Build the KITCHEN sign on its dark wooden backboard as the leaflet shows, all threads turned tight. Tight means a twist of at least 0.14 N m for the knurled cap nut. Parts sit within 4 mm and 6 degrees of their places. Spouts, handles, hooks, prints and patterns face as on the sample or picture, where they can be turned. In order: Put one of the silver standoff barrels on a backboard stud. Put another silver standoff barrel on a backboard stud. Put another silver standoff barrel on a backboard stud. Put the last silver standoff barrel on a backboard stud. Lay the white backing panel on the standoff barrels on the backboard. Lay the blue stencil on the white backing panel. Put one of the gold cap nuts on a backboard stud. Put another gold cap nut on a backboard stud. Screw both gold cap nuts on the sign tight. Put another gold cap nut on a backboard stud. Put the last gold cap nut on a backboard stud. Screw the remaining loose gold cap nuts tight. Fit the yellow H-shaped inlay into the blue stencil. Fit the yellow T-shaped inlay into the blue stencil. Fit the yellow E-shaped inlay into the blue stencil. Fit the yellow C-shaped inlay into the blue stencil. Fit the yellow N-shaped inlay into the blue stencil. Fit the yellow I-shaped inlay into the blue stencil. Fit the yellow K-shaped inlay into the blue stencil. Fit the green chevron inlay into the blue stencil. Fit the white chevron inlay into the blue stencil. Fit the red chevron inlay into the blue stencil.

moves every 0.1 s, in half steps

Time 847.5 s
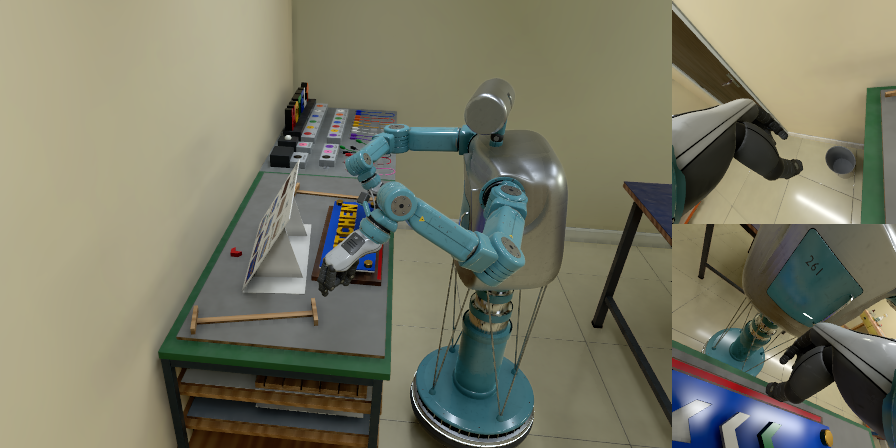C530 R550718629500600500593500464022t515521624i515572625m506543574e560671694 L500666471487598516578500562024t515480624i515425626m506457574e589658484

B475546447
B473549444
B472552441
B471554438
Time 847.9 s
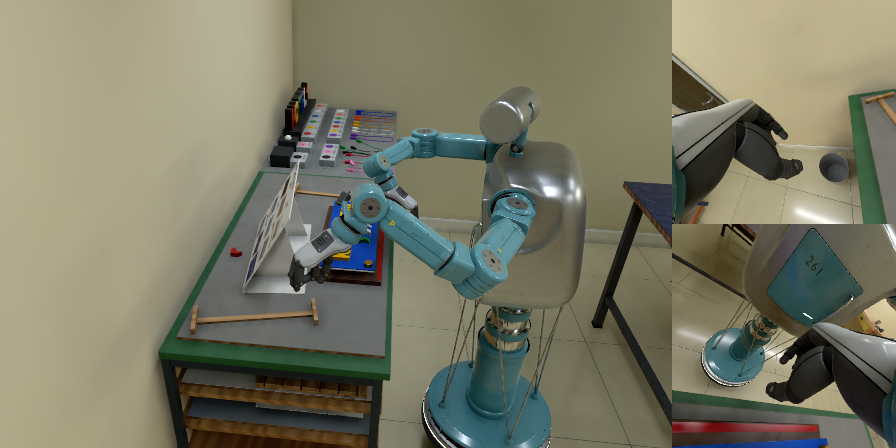C530 R563718621500600500585500448022t515521624i515572625m506543574e583671684 L486666474490598518588500548024t515480624i515425626m506457574e575658472

B470556436
B469558434
B468560432
B467562430
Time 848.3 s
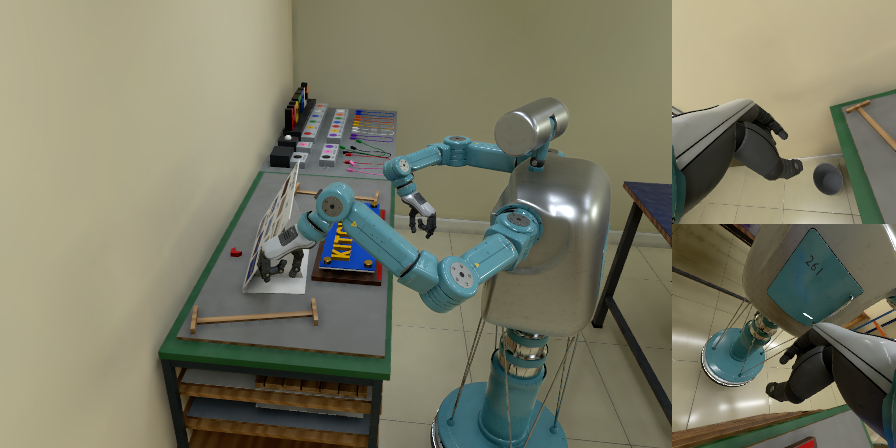C530 R574718611500600500575500434022t515521624i515572625m506543574e608671667 L472666480494598519595500531024t515480624i515425626m506457574e558658461

B466563428
B466564427
B466565426
B466566426
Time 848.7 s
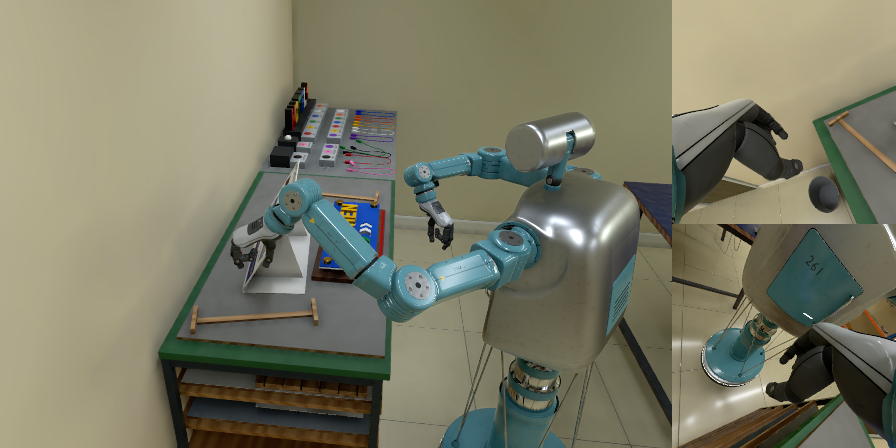C530 R586718594500600500556500417022t515521624i515572625m506543574e631671643 L455666492499598520600500507024t515480624i515425626m506457574e536658453

B465566425
B465566425
B466565426
B466565427
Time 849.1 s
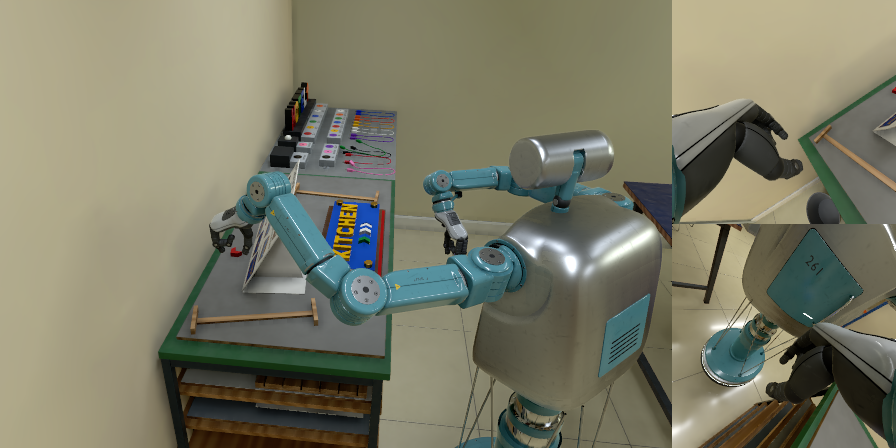C530 R593718576500600500536500407022t515521624i515572625m506543574e648671614 L442666507504598520599500484024t515480624i515425626m506457574e512658451

B466564427
B467563428
B467562430
B468560431
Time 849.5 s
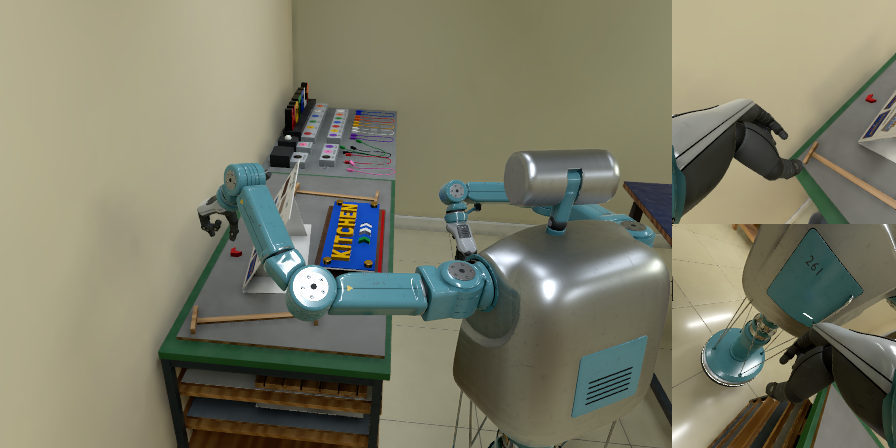C530 R596718558500600500514500401022t515521624i515572625m506543574e658671582 L433667523508598519593500463024t515480624i515425626m506457574e489658453

B469558433
B470556436
B470554438
B472552441
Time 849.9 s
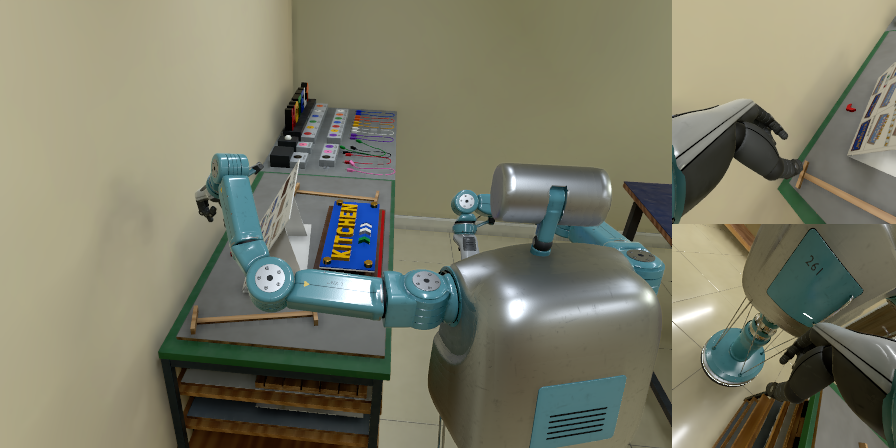C530 R595718541500600500495500400022t515521624i515572625m506543574e661671553 L429667539511598517584500445024t515480624i515425626m506457574e470658460

B473549444
B475546447
B476543451
B478540454
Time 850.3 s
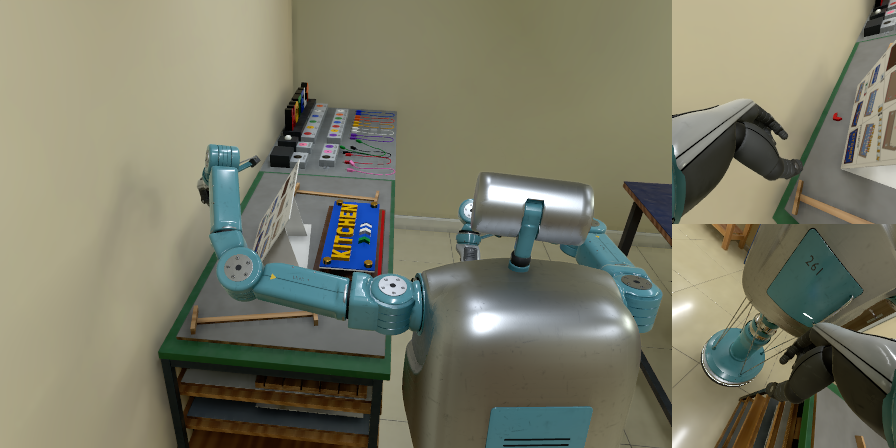C530 R592718528500600500479500402022t515521624i515572625m506543574e658671529 L428667553514598515574500433024t515480624i515425626m506457574e455658468

B479536458
B481533462
B483529466
B485525470
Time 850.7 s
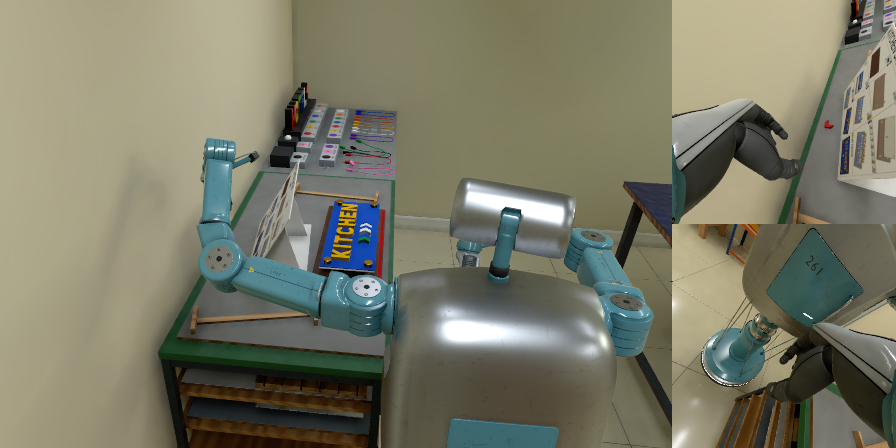C530 R589718519500600500468500405022t515521624i515572625m506543574e654671512 L428667562516598513566500425024t515480624i515425626m506457574e445658476

B487522475
L502500500 B490518480
B492514484
B494510488
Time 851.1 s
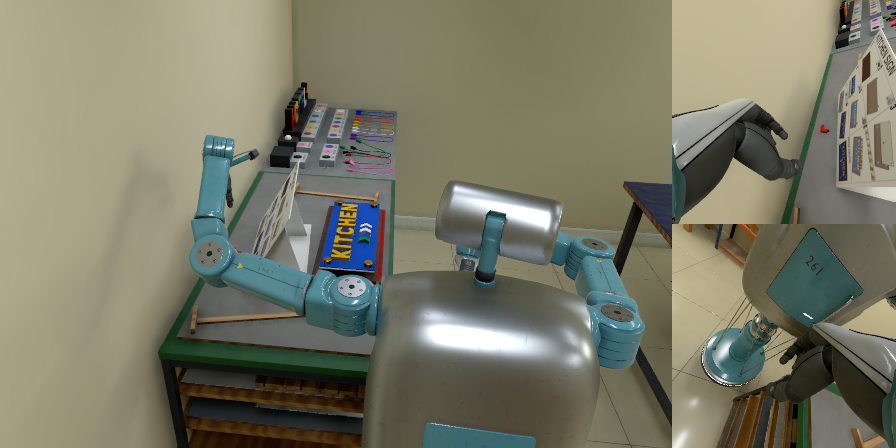C530 R586718515500600500463500407022t515521624i515572625m506543574e651671502 L428667567516598512561500421024t515480624i515425626m506457574e440658480

B496506493
B498503496
B497509489
B494522474
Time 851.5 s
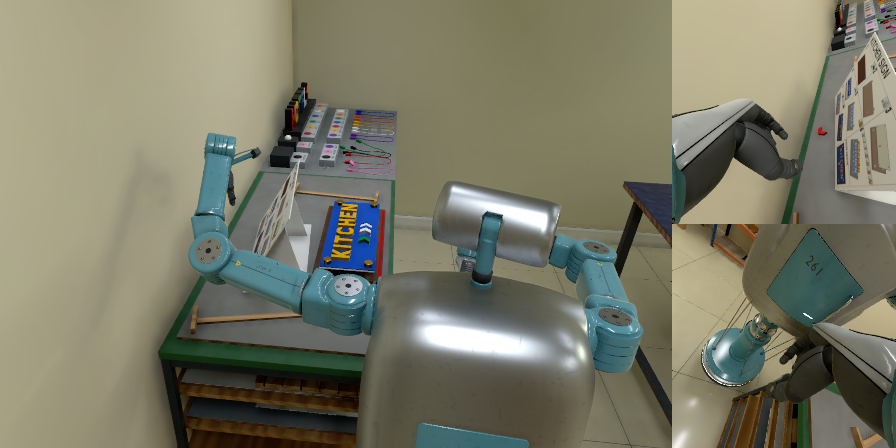C530 R586718514500600500460500408022t515521624i515572625m506543574e650671499 L430666571516598512559500419024t515480624i515425626m506457574e438658482

B491537458
B488548445
B487554438
B487555437
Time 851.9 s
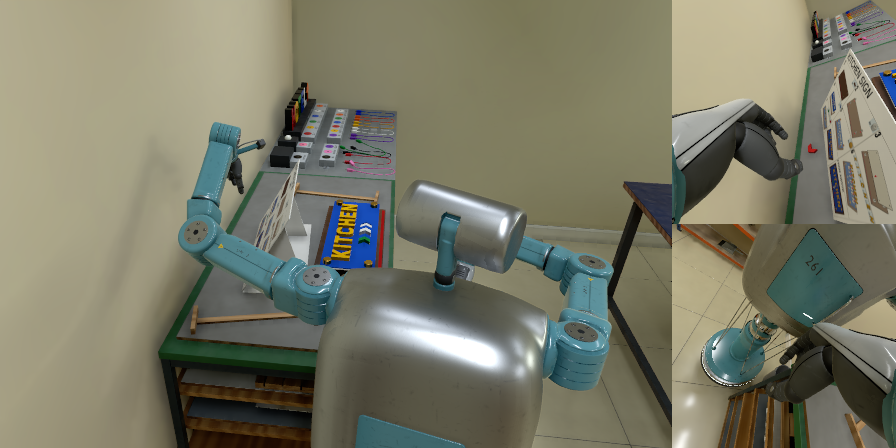C530 R579718508500600500445500417022t515521624i515572625m506543574e641671485 L435667591518598509544500410024t515480624i515425626m506457574e429658500

B488550442
B490541452
B493529467
B496514484
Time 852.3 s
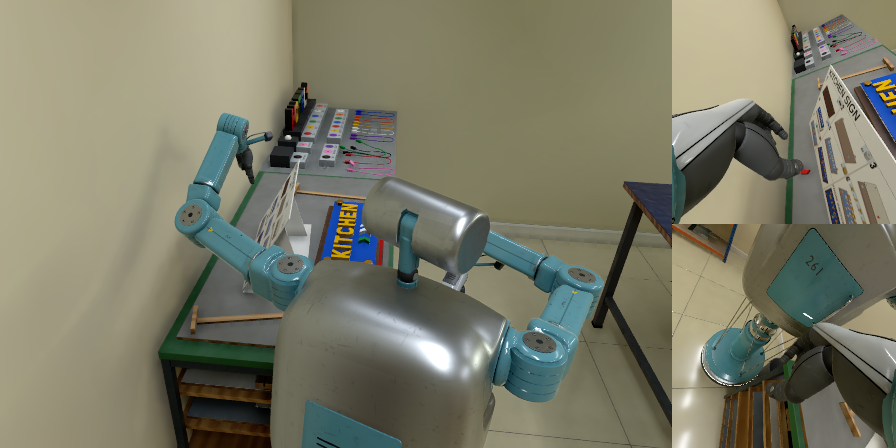C530 R573718505501600500435500424022t515521624i515572625m506543574e631671472 L441667606520598506532500405024t515480624i515425626m506457574e423658519

hold
hold
hold
hold
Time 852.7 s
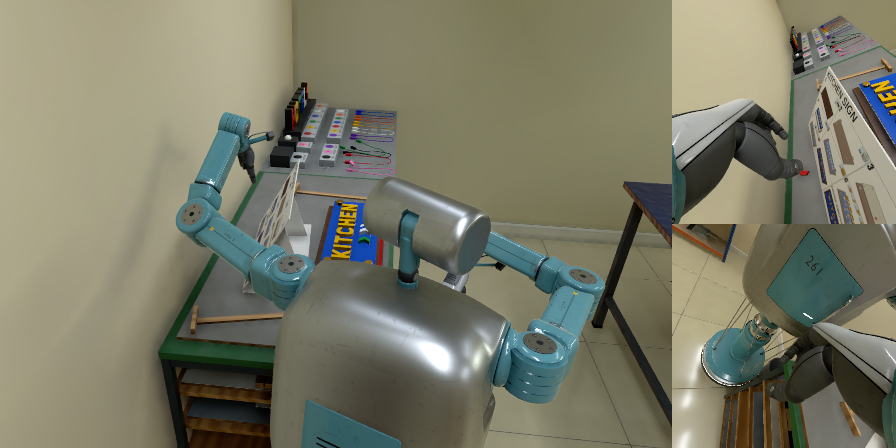C530 R574718505500600500435500424022t515521624i515572625m506543574e630671471 L442666605519598506532500405024t515480624i515425626m506457574e423658520

hold
hold
L492530505500494498500t500501500
L481562514502490496500t500507500i500494500
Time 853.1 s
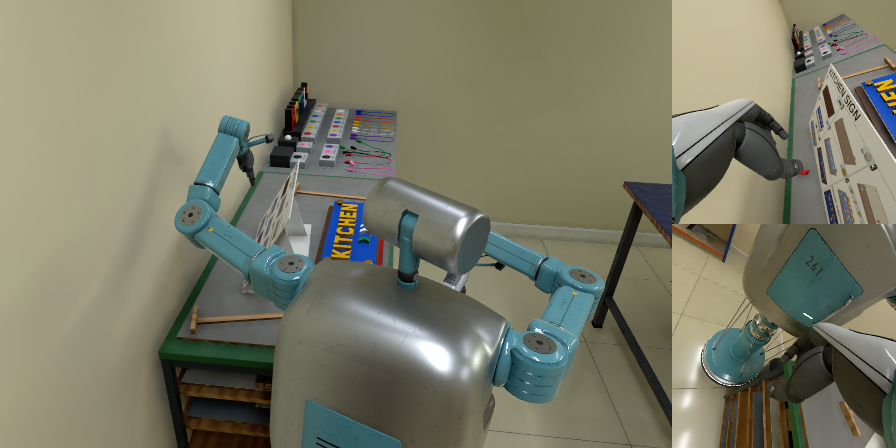C530 R574718505500600500435500424022t515521624i515572625m506543574e630671471 L441669606520598507534500406024t515481624i515425626m506457574e423659519

L474586519502486496500i500493500
L472594519504484496500
L472598519503484494500
L472600519503482494500
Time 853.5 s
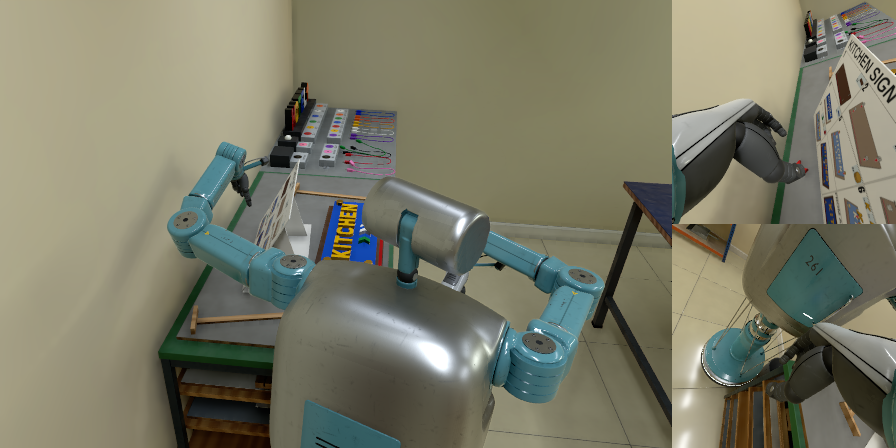C530 R574718505500600500435500424022t515521624i515572625m506543574e630671471 L434690610523597511545500411034t515487624i515419626m506457574e419662514

L470600521503482494500
L472600521504484496500
L470600519504484496500
L472598519504482496500
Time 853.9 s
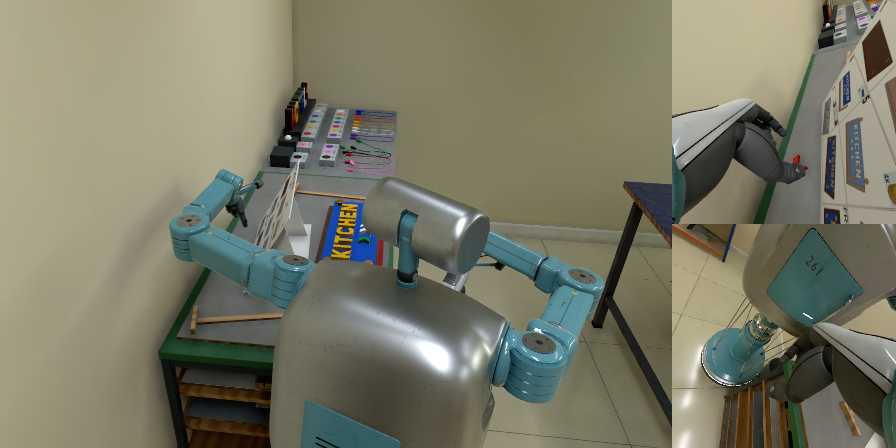C530 R574718505500600500435500424022t515521624i515572625m506543574e630671471 L428711615525596516556500417034t515487624i515419626m506457574e418664514

L472596521504482496500
L474594521504484496500
L477582516504486496500
L481564512504488498500
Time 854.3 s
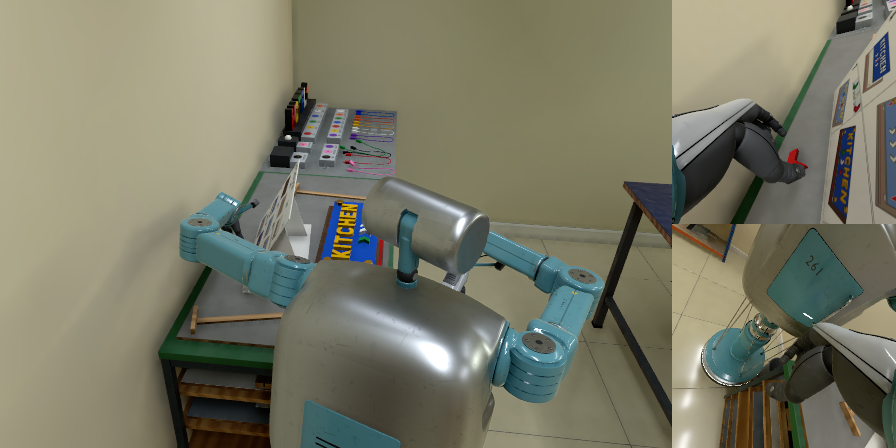C530 R574718505500600500435500424022t515521624i515572625m506543574e630671471 L423730619526594521565499424034t515487624i515419626m506457574e421669518

L489536507
L496514502
hold
hold
hold
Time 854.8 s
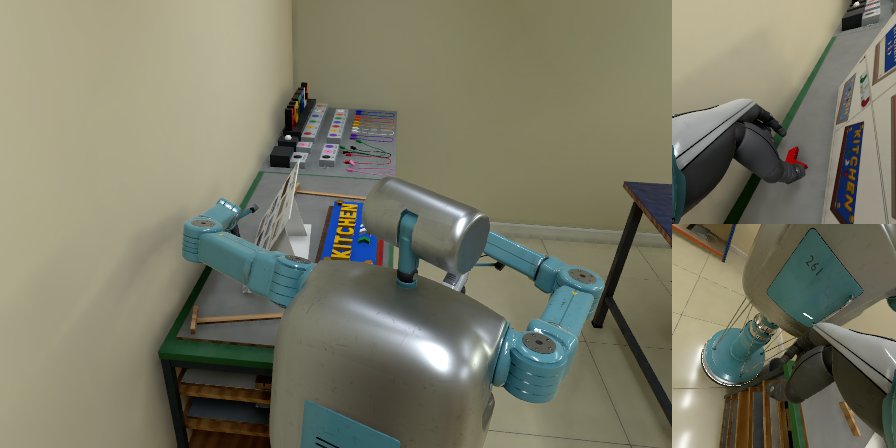C530 R574718505500600500435500424022t515521624i515572625m506543574e630671471 L422733619525594522566500425034t515487624i515419626m506457574e423670519

L500520498t500493500i500505500
L500540498500502500500
L500546498i500505500
L500536500t500496500i500506500
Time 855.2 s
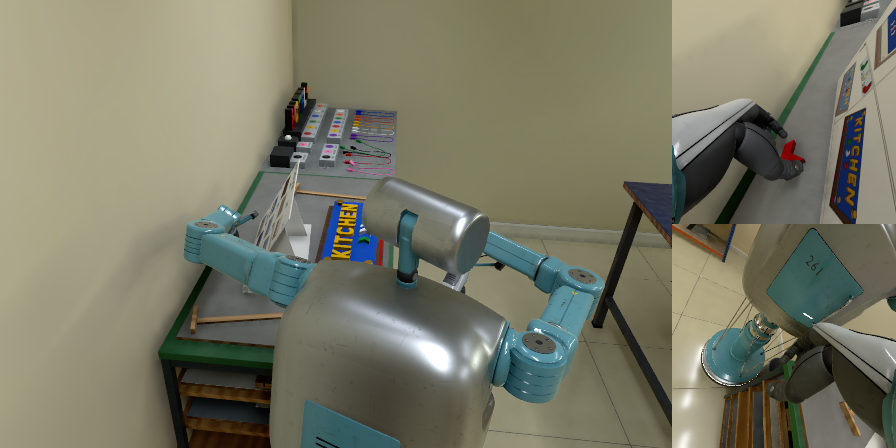C530 R574718505500600500435500424022t515521624i515572625m506543574e630671471 L422739619526594522565500424026t515481624i515423626m506457574e424672520

L500520500t500497500i500506500
Lt500497500i500506500
Lt500496500i500506500
Lt501500500i500502500
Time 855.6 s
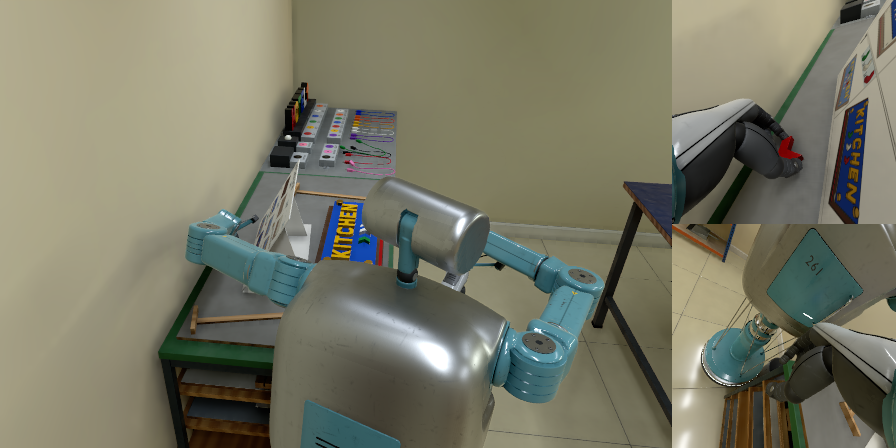C530 R574718505500600500435500424022t515521624i515572625m506543574e630671471 L422742619526594522565500424021t515479625i515429626m506457574e424673521

Lt501494499i501507498m500500499
Lt501488498i502513497m500500497
Lt501484497i502516496
L500500500t501484496m500500497
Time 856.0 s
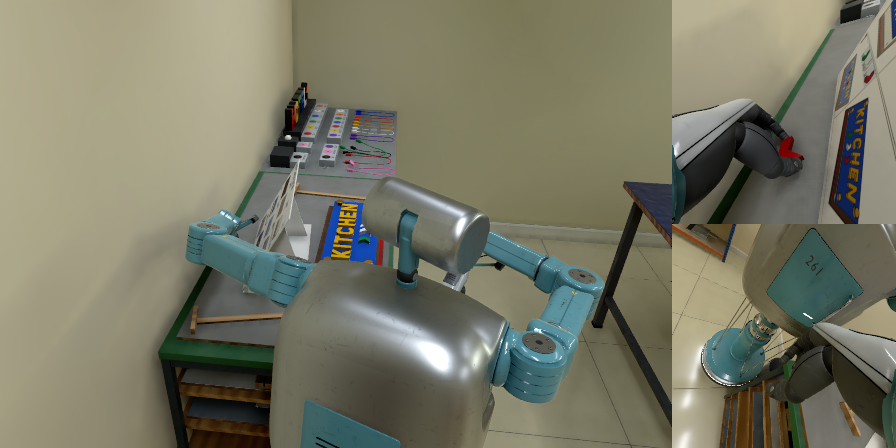C530 R574718505500600500435500424022t515521624i515572625m506543574e630671471 L422742619526594522565500424019t515478624i516431625m506457571e424673521

Lt501483496i502516496m500500497
Lm500500497
Lm500500497
L502482498
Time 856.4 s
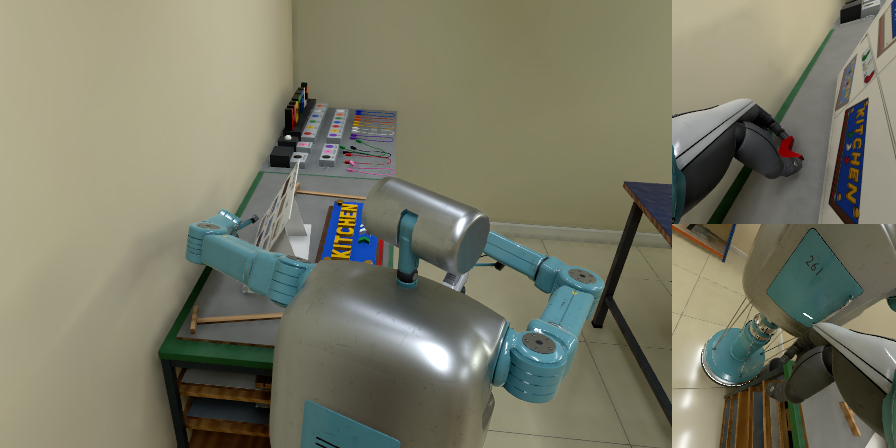C530 R574718505500600500435500424022t515521624i515572625m506543574e630671471 L422742619526594522565500424019t515477624i516431625m506457568e424673521

L504450498500504500500m500500497
L509418493500512500500
L519400486500522498500m500500497
L524394482500530498500
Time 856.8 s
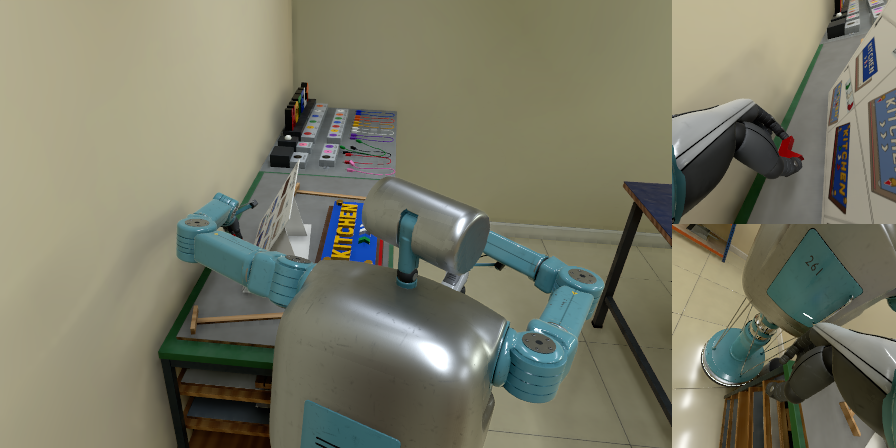C530 R574718505500600500435500424022t515521624i515572625m506543574e630671471 L425724617528594519557500418019t515477624i516431625m507456565e420668516

L526394481500534500500
L528394481500534500500m500499499
L530392481500534500500
L530392479500534498500
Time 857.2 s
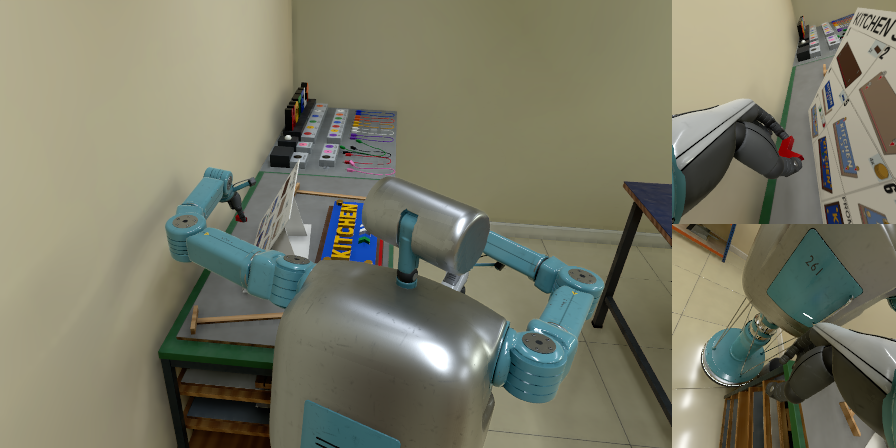C530 R574718505500600500435500424022t515521624i515572625m506543574e630671471 L431702613532594512535500406019t515477624i516431625m506456563e417663512

L528394479500536498500
L526394481500536500500
L528394481500534500500
L532402479498536500500
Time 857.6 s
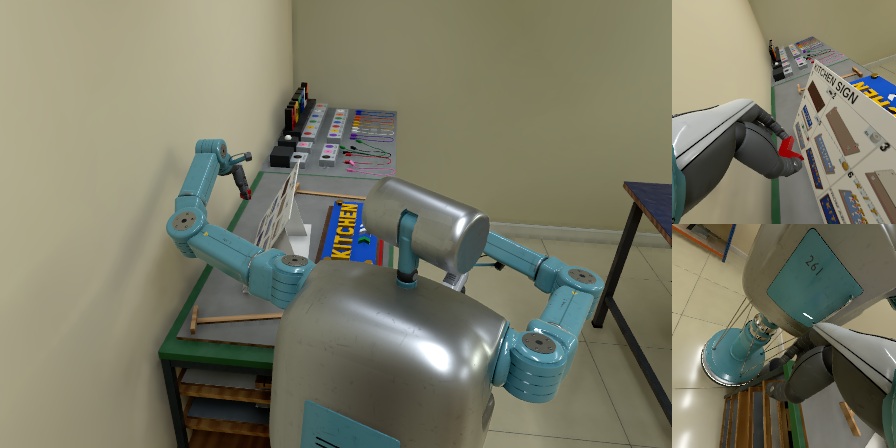C530 R574718505500600500435500424022t515521624i515572625m506543574e630671471 L436682609534594505514501401019t515477624i516431625m506456563e418662514

Re500502500 L534414477498538500500e525482532
L538432474500538500500
L540446472500538500500
L541466470500540500500
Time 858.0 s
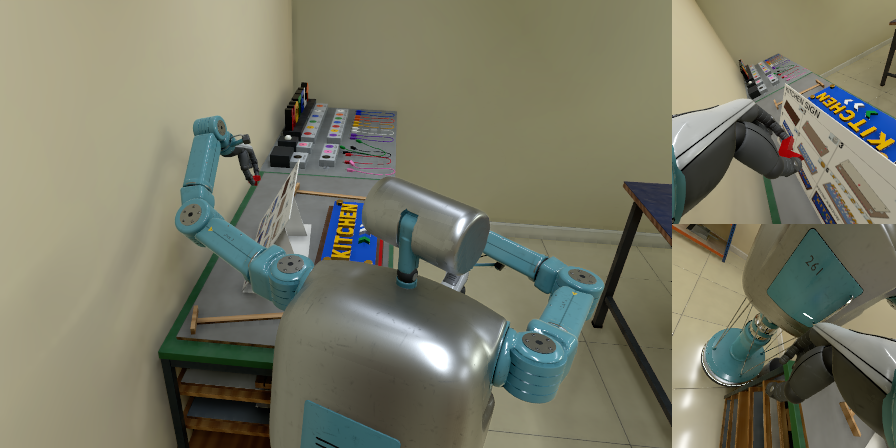C530 R574718505501600500435500424022t515521624i515572625m506543574e630671471 L445666602533594494482500402019t515477624i516431625m506456563e423658520

L542480472500540500500
L541488470500540500500
L541490470498538500500
L541490468498538500500
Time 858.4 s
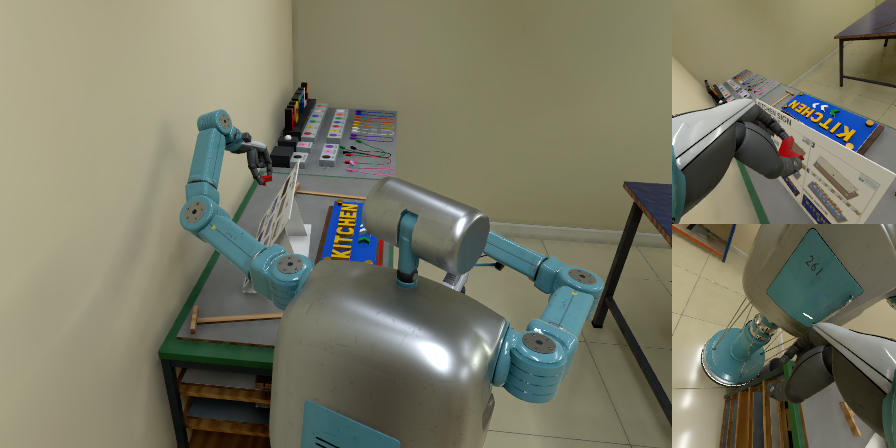C530 R574718505500600500435500424022t515521624i515572625m506543574e630671471 L453664596531594486459500409019t515477624i516431625m506456563e425657522

L543492470500540498500
L541492470500540498500
L541492470500538500500
L538492472500534500500
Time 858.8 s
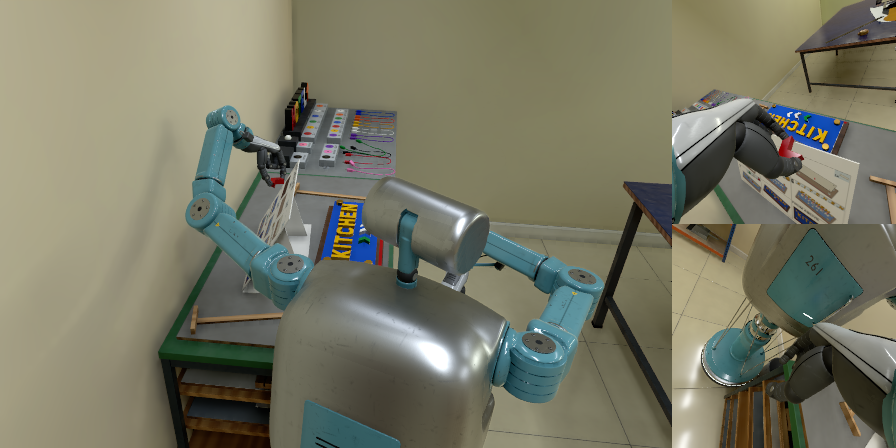C530 R574718505500600500435500424022t515521624i515572625m506543574e630671471 L462662589525594477432500426019t515477624i516431625m506456563e428657525

L532494477498530500500
L523496484498520500500
L511498493500510500500
hold
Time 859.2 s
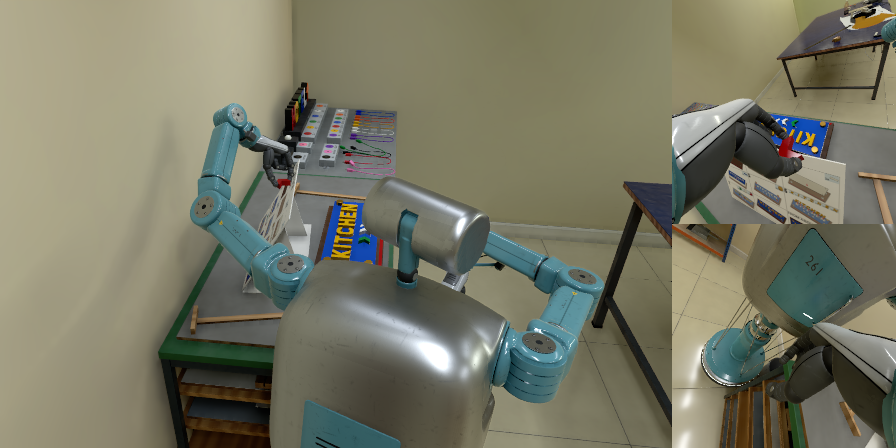C530 R574718505500600500435500424022t515521624i515572625m506543574e630671471 L466661586522594474423500436019t515477624i516431625m506456563e431656527

hold
B500499500
B502492502
B505480506
Lt502484496i501516496m500499499 B508466510
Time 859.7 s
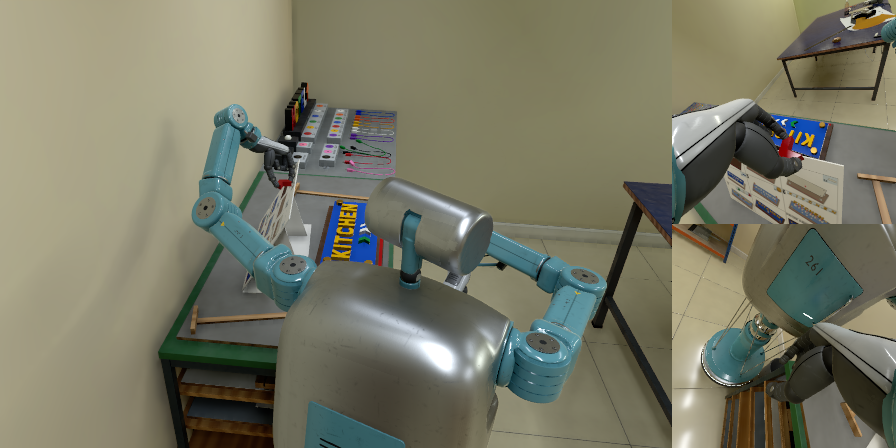C530 R576718504501600500435500424022t515521624i515572625m506543574e633671471 L468661584522594474424500435019t515477624i516431625m506456563e434656525

B510455513
L504498498 B512447515
B514443516
B514443516
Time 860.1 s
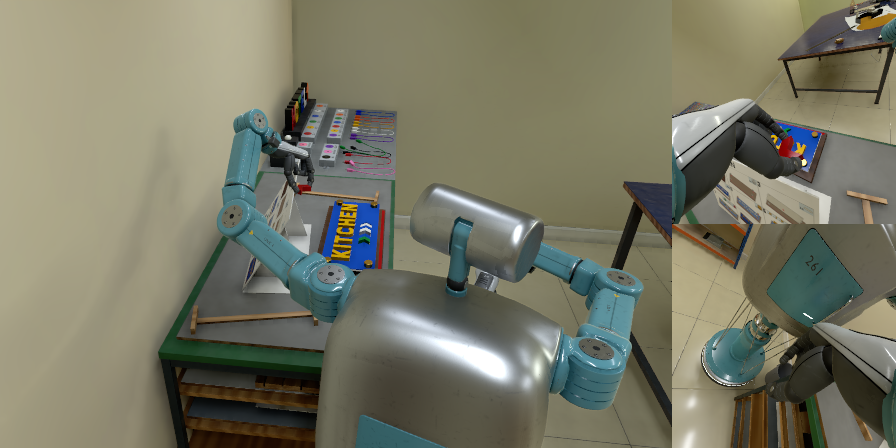C530 R595718500501600500439500421022t515521624i515572625m506543574e653671470 L483661575523594475427500432020t516477624i514431625m506455562e451656515

B512447515
B510454513
B508465510
B506478507
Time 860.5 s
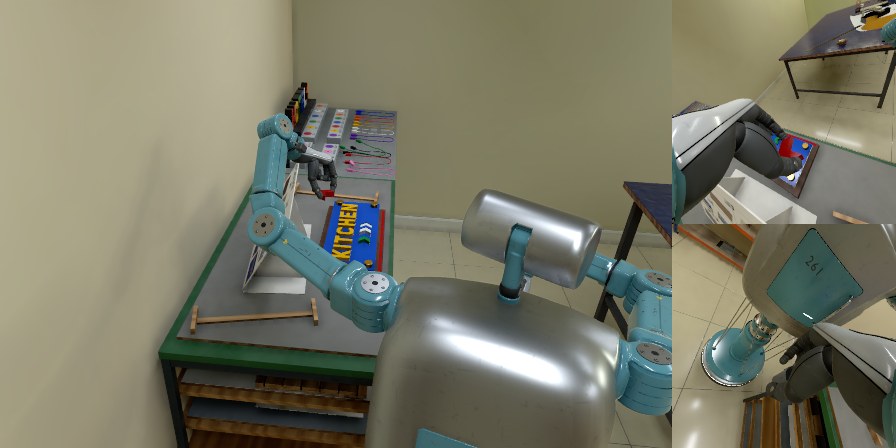C530 R611718498500600500441500419022t515521624i515572625m506543574e672671469 L497661568524594476430500429020t516477624i514431625m506455562e468656506

B503491503
B506497502
B515494505
B528488509
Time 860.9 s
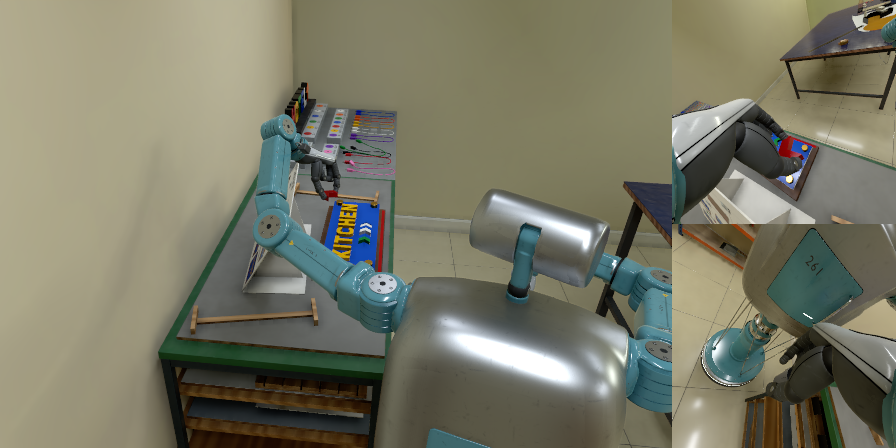C530 R615718499501600500443501418022t515521624i515572625m506543574e675671473 L499661569525594477431500428020t516477624i514431625m506455562e471656507

B539482512
B547478514
B553475516
B557474518
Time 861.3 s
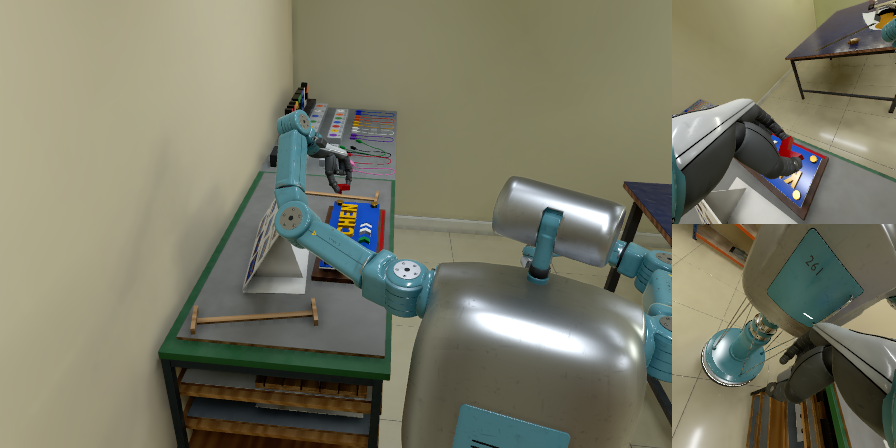C530 R628718516501600500446500416022t515521624i515572625m506543574e689671491 L510661580525594478434500425020t516477624i514431625m506455562e483656517

B558474518
Lt500484496 B556475517
B552477516
B545480515
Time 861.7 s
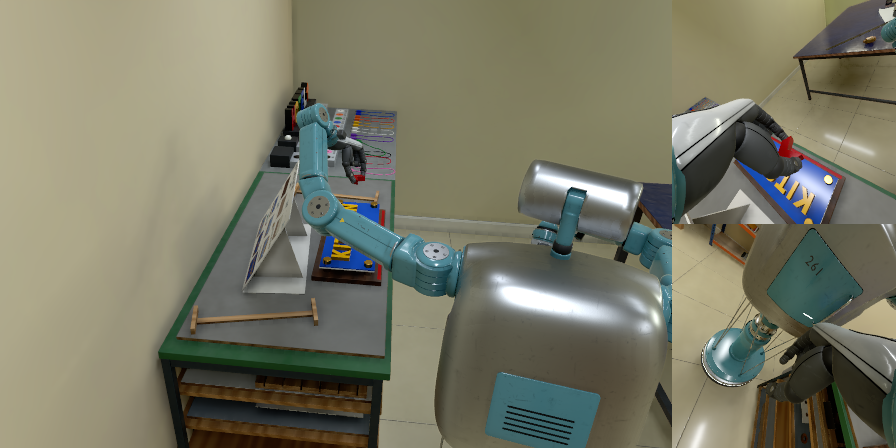C530 R642718538500600500451500413022t515521624i515572625m506543574e704671516 L521661596526594479438500422020t515477624i514430625m506455562e497656531

B537483512
B527487509
B516493505
B507498502
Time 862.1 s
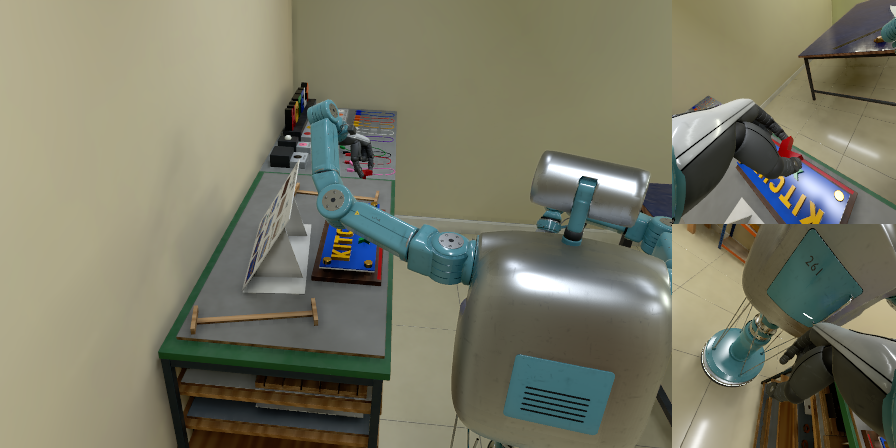C530 R649718549500600500453500412022t515521624i515572625m506543574e711671529 L526661604527594480440500420020t515477624i514430625m506455562e505656538

B508502502
B517504505
B530507509
B542509512
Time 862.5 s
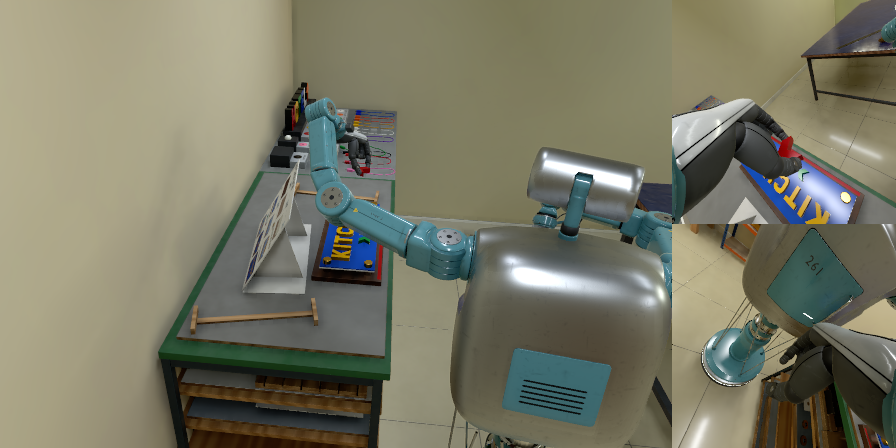C530 R648718556500600500455501411022t515521624i515572625m506543574e711671538 L524661609527594480441500419020t515477624i514430625m506455562e504656544

B551511515
B557513517
B561514518
B563514519
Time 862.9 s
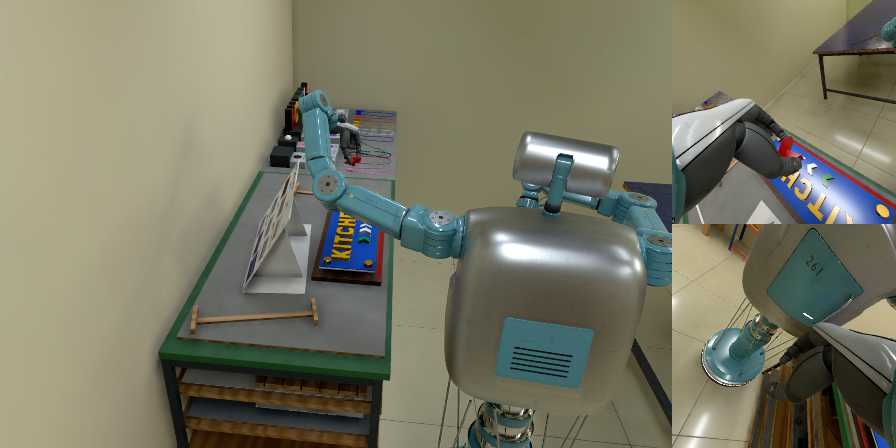C530 R644718583500600500459500409022t515521624i515572625m506543574e708671567 L518661629528594482446500416020t515477624i514430625m506455562e501656563

B562514519
B559514518
B555513517
B549511515
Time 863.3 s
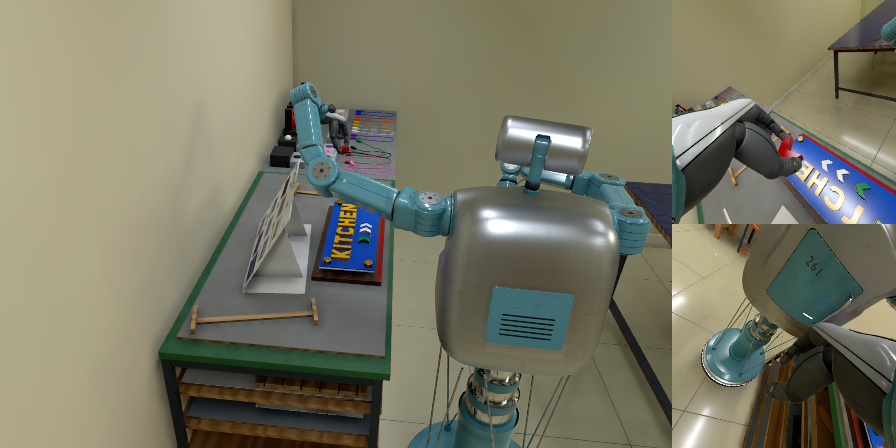C530 R638718612500600500464500407022t515521624i515572625m506543574e703671599 L509661651529594483450500413020t515477624i514430625m506455562e496656583

B540509512
B530506509
B518504506
B507502502
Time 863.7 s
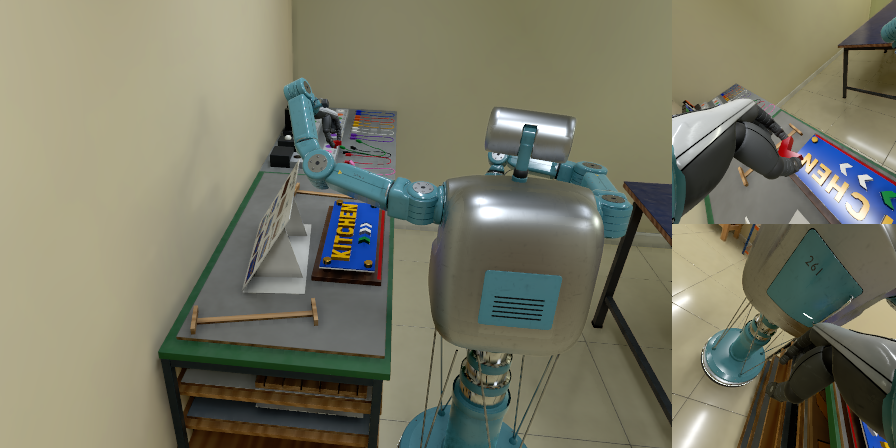C530 R634718627500600500467500406022t515521624i515572625m506543574e699671616 L505661662530594484453500412020t515477624i514430625m506455562e493656594

hold
hold
hold
Lt500484497i503517496
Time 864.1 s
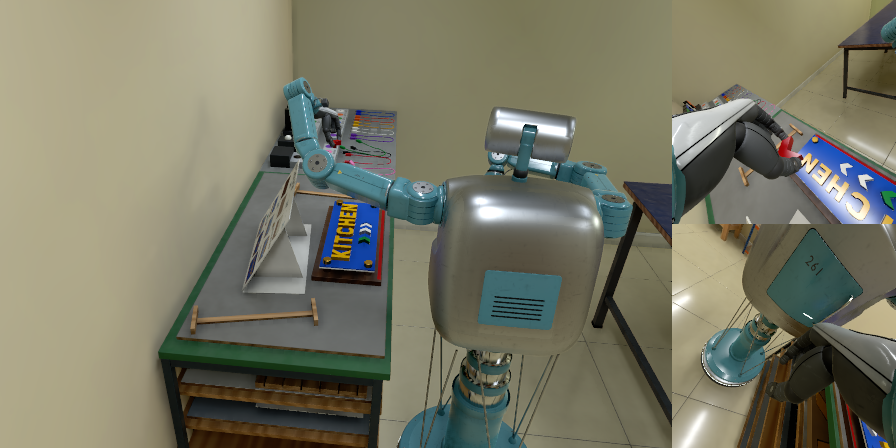C530 R634718626500600500467500406022t515521624i515572625m506543574e699671616 L505661662530594484453500412020t515477624i514430625m506455562e493656594

hold
hold
hold
L510522497500512500500
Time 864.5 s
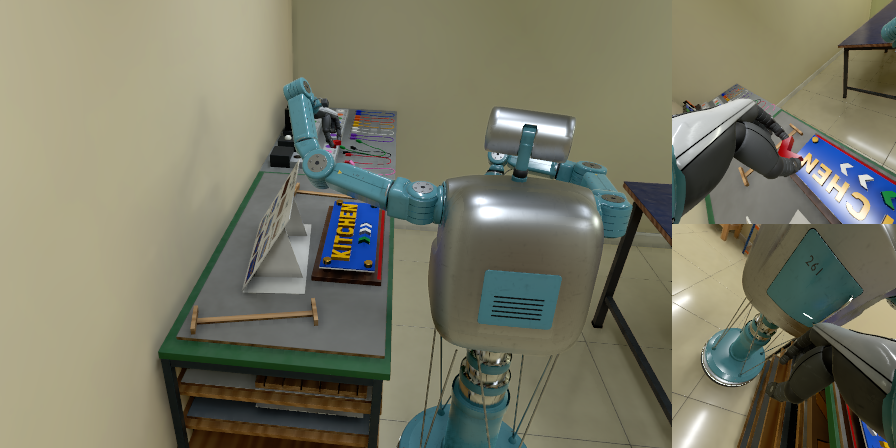C530 R634718626500600500467500406022t515521624i515572625m506543574e699671616 L505661662530594484453500412020t514478624i515431626m506455562e493656594

L521546492500524500500
L529564489500534500500
L531570489500538500500
L533574489500540500500
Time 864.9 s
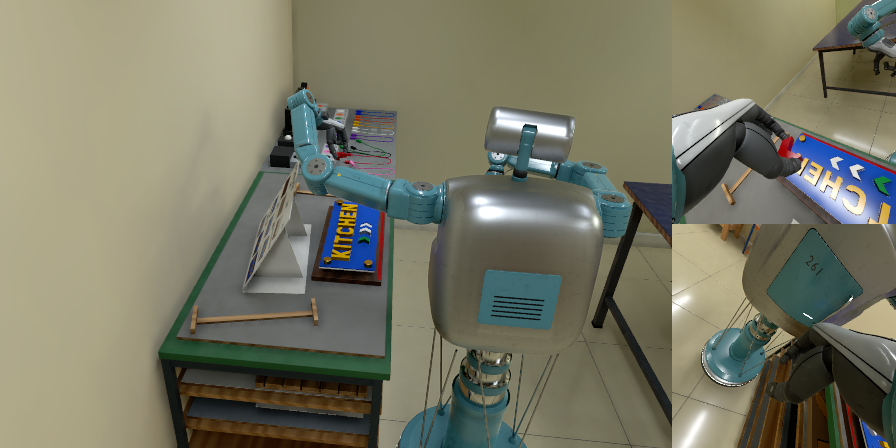C530 R634718626500600500467500406022t515521624i515572625m506543574e699671616 L510673660525594478435500424020t514478624i515431626m506455562e492661593

L533574489500540500500
L533574489500540498500
L535574487500540498500
L535574487500538500500
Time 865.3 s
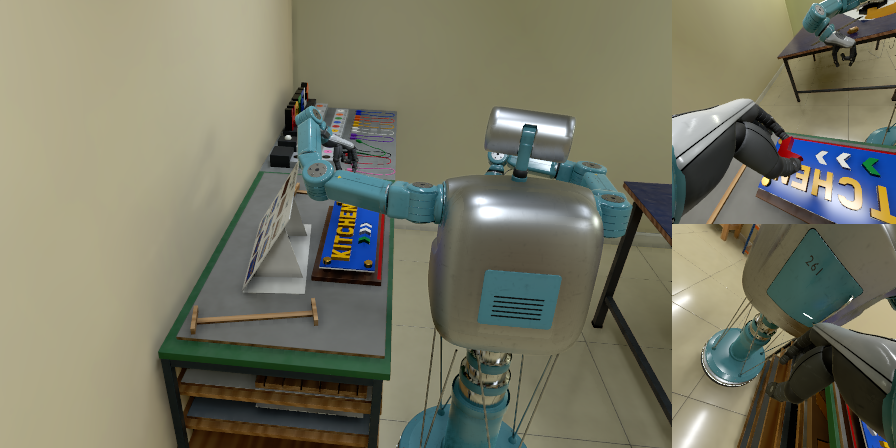C530 R634718626500600500467500406022t515521624i515572625m506543574e699671616 L517689657518594472416500446020t514478624i515431626m506455562e493665594

L535572487500538500500
L533572489500540500500t502483496i502516496
L533574489500540500500e512516521
L535574487500540500500
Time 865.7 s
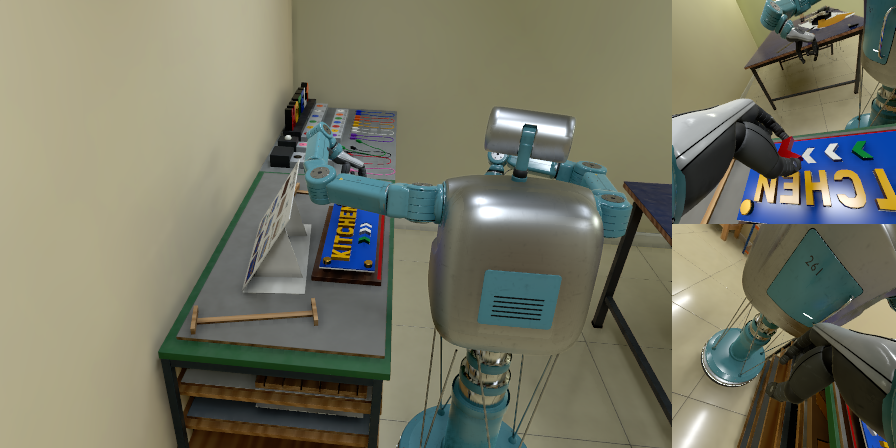C530 R634718627500600500467500406022t515521624i515572625m506543574e699671616 L523704654509594468404500472020t514478624i515431626m506455562e495670597

L535570487500538500500
L533572487500538500500
L533570487500538500500
L529562489500532500500
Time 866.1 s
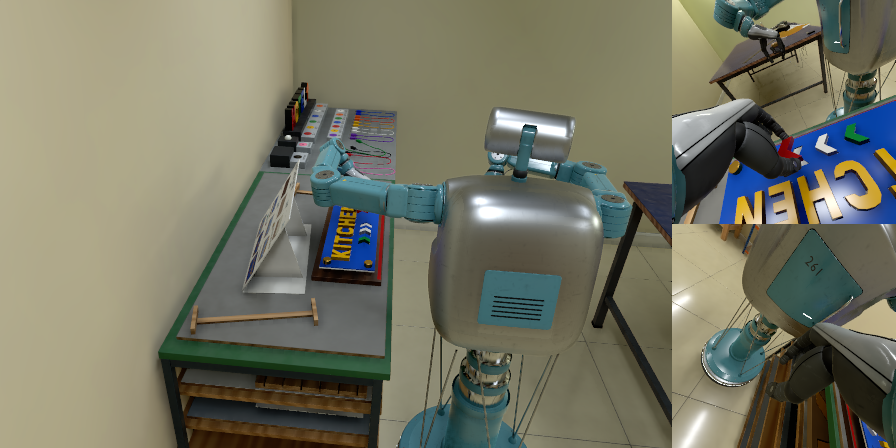C530 R634718626500600500467500406022t515521624i515572625m506543574e699671616 L530719651500594466400500500020t514477624i515431626m506455562e498675602

L523548492500526500500
L512528495500516500500
L504510498
Lt503483496
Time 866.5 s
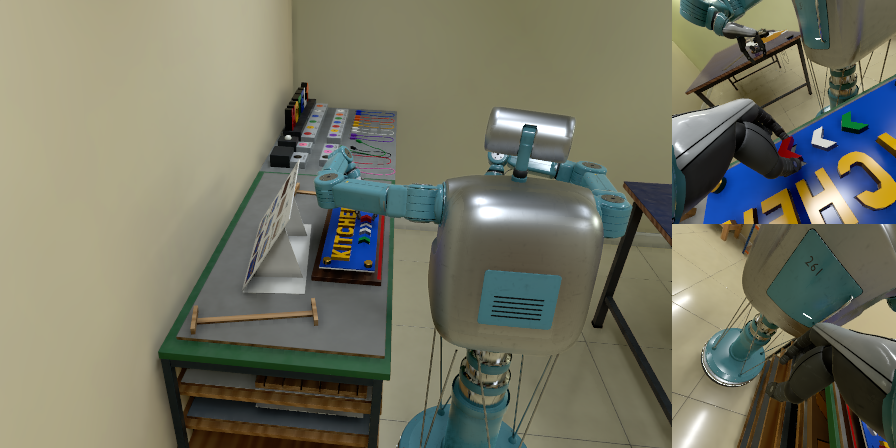C530 R634718627500600500467500406022t515521624i515572625m506543574e699671616 L533726650496594467401500513020t514477624i515431626m506455562e501678604

hold
hold
L502510500500498500500
L502520500502498500500
